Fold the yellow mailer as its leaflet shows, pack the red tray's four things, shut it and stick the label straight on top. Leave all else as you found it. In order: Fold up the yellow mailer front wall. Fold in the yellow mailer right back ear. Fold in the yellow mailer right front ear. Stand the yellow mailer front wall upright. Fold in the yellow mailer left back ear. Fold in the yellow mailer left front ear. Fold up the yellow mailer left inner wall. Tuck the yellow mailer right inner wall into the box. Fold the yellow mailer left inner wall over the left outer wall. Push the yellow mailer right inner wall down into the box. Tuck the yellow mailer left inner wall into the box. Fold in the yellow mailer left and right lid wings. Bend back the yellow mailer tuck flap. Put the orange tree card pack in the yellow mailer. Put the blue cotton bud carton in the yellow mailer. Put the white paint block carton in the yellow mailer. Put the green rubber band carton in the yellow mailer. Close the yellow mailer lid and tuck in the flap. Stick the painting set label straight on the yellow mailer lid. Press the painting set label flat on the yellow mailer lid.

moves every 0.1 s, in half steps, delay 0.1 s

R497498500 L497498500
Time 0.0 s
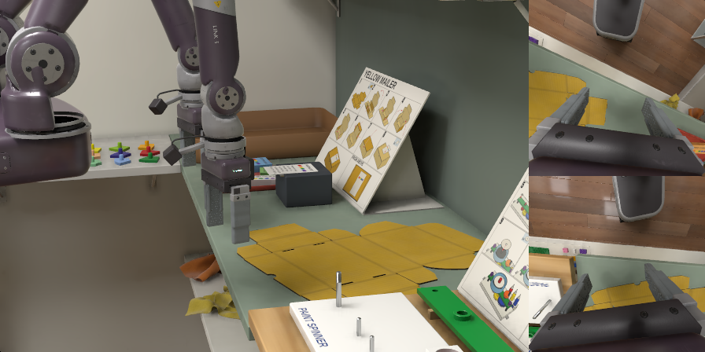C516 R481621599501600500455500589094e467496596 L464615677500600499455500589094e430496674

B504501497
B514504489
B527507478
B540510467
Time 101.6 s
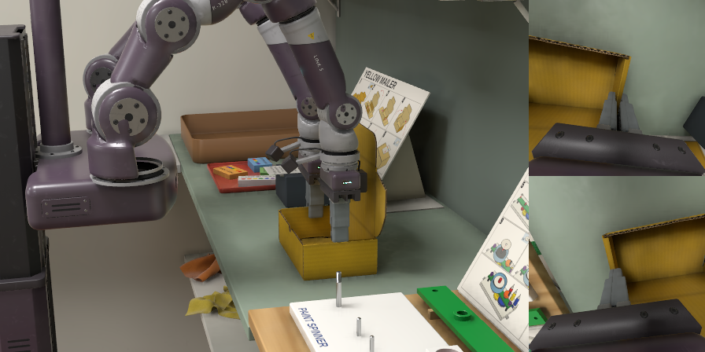C516 R530633622501600499481501598000e495516614 L521637671498600509481491598009e484523677

L503516497496500499500
L501524496493500499508
L501530496490500500500
L501530496490500500508
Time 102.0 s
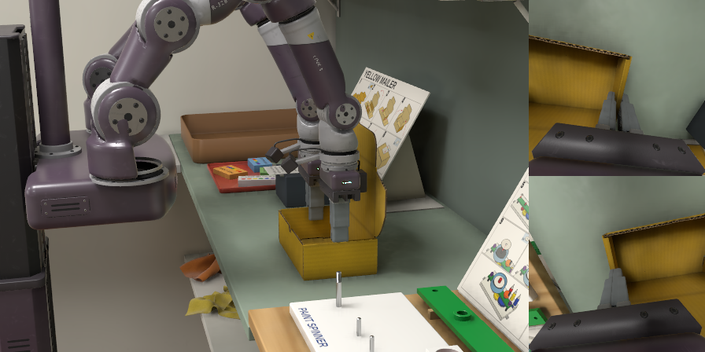C516 R530633622501600499481501598000e495516614 L521639671499600505481495598011e485524678

L500524497491500498500
L500522497
hold
hold
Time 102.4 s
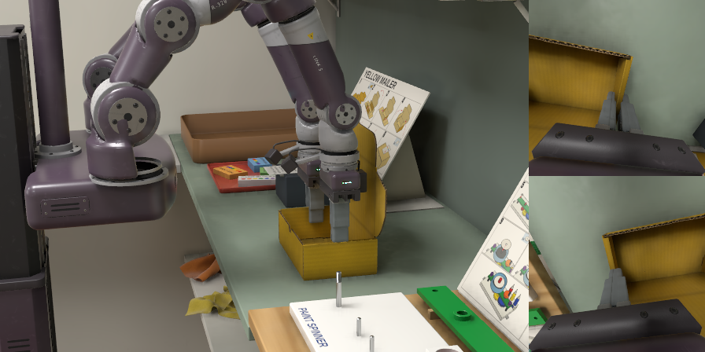C516 R530633622501600499481501598000e495516614 L521640671501600500481500598011e486524680

L500512497499500502490
L501504498
L501502498
hold
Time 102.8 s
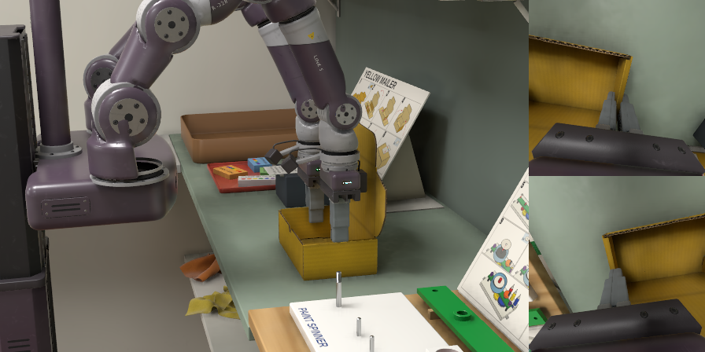C516 R530633622501600499481501598000e495516614 L521640671500600500481500598010e485524680

hold
L500502497503500503500
L501504498515500504500
L500504500526500506500
L501506498535500508500
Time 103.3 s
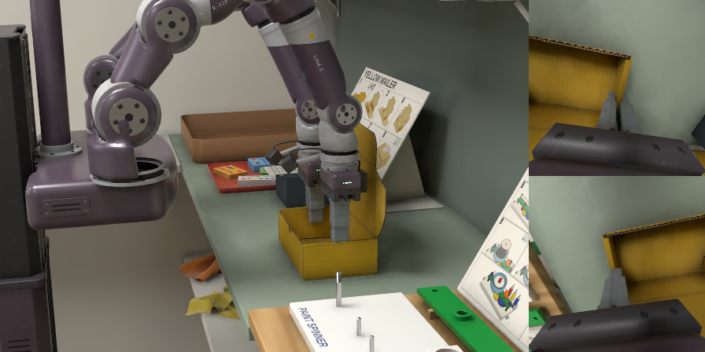C516 R530633622501600499481501598000e495516614 L521640671500600504481496598010e485524678

L503506500536500509500
L501506498526500506500
hold
L503508497
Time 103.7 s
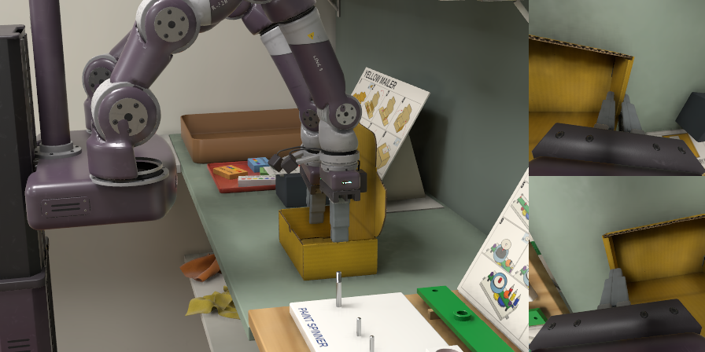C516 R530633622501600499481501598000e495516614 L521640672496597523481477595013e486527672

hold
hold
L503508497506500502510
L503508497506500502506
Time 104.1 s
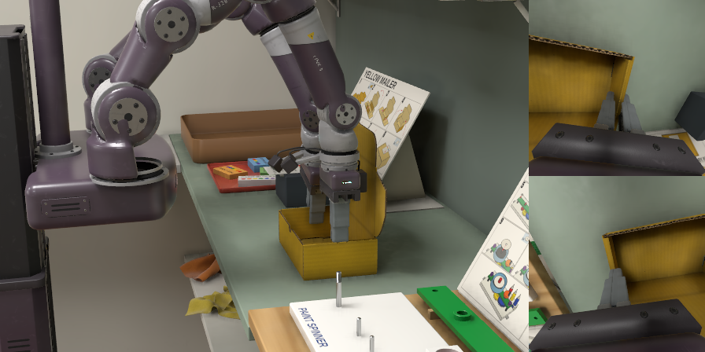C516 R530633622501600499481501598000e495516614 L521640672496597523481477595019e486528672

hold
hold
L500504497493500499500
L499502494478500498500
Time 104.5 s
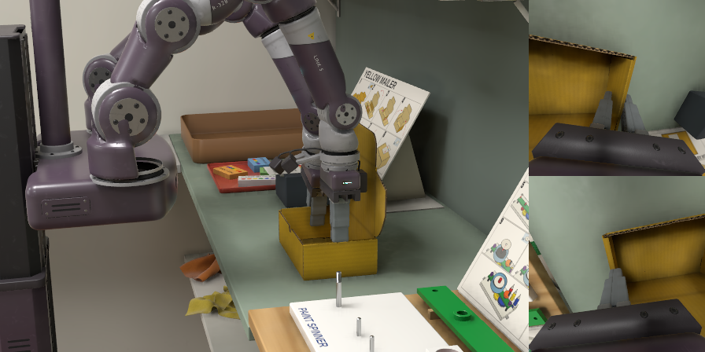C516 R530633622501600499481501598000e495516614 L521640672495597525482475595021e486529671

L499502494468500495500
L498500496464500494500
L500500497474500494500
L498500499487500497500
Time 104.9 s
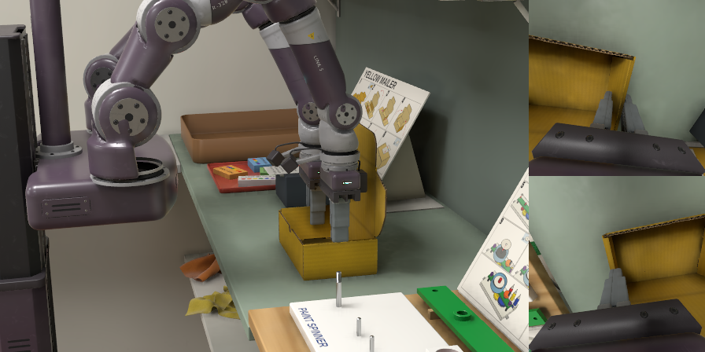C516 R530633622501600499481501598000e495516614 L521640671499600503481497598020e486525677

hold
hold
hold
L499500507510500503500
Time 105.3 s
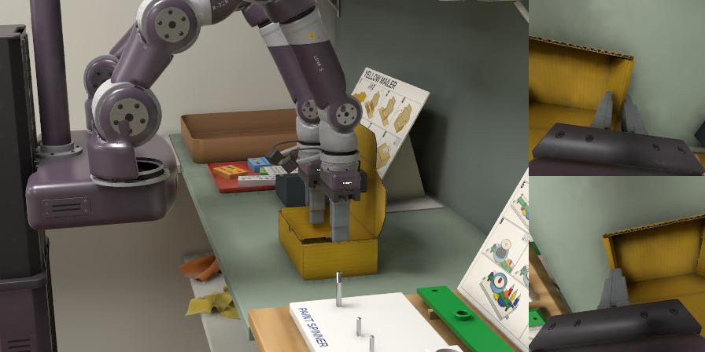C516 R530633622501600499481501598000e495516614 L521640670500600500481500598020e485524679

L499498514522500505500
L499498514519500502500
L499502514
L497508513
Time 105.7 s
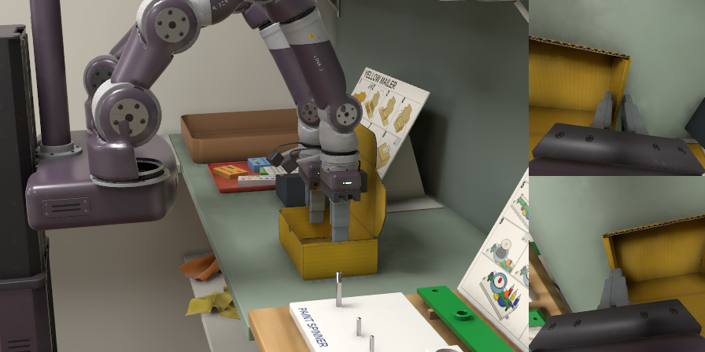C516 R530633622501600500481500598000e495516614 L521640672498600510481490598020e486525677

L498512512
L500516510
L498516509
hold
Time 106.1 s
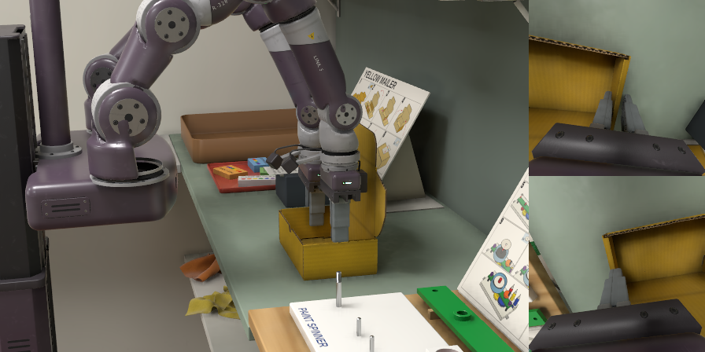C516 R530633622501600500481500598000e495516614 L521642672498600509481490598020e486526677

hold
hold
hold
hold
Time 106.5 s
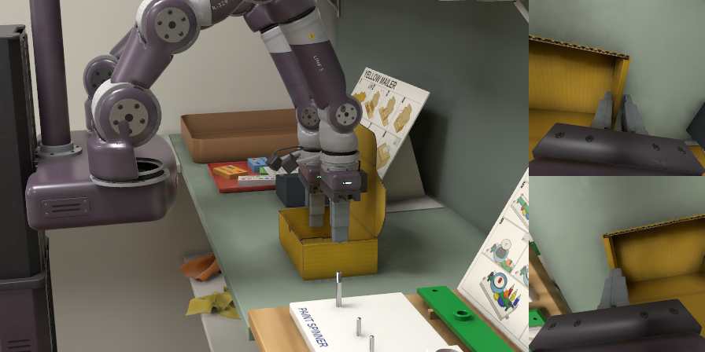C516 R530633622501600500481500598000e495516614 L521642673499600509481490598020e487526677

L499500502
L500496497
L500482497
L501470498499500502500
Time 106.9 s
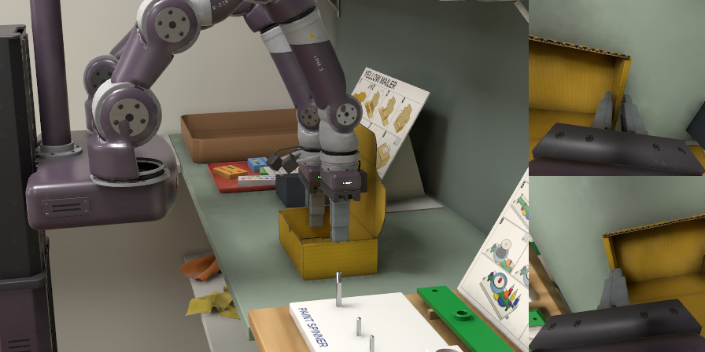C516 R530633622501600499481501598000e495516614 L521642672498599510481490598020e486526677

L499476504493500499500
L498492509487500497500
L498500509
hold
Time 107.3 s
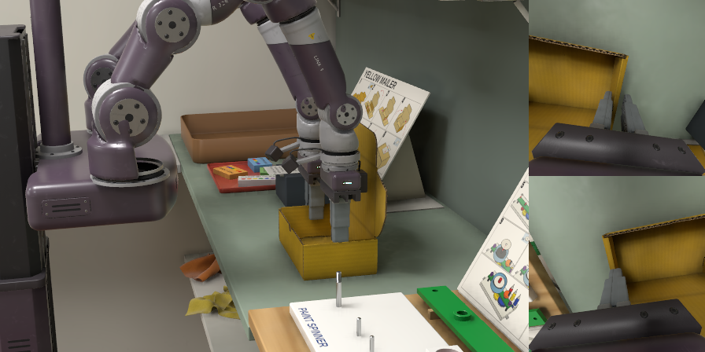C516 R530633622501600500481501598000e495516614 L521638672499600504481496598020e485523679

hold
L499502507504500501500
L499506507506500502500
L501512506
